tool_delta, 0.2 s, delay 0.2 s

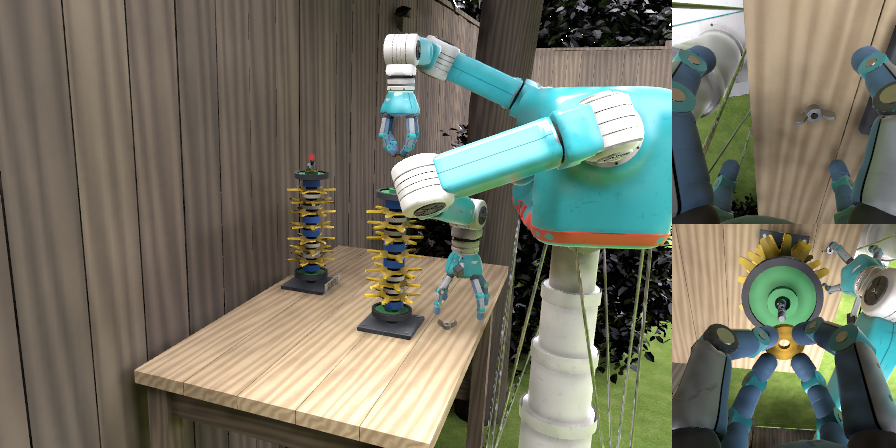R 142 123 1280, 1 100 0, 49 0 -87, 18, tips 0 -15 122, 17 0 123, 0 17 123, -17 0 122. L 293 468 1229, 0 100 0, -91 0 -42, 118, tips 0 66 123, 66 0 123, 0 -66 123, -66 0 123. Base. Camera 543, 0 22 97, 100 -1 0

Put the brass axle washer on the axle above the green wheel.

R500496524501500500485t500510495i481500490m500483491r516500492 L500500500500500500501t500500500i500500500m500500500r500500500 B500500500
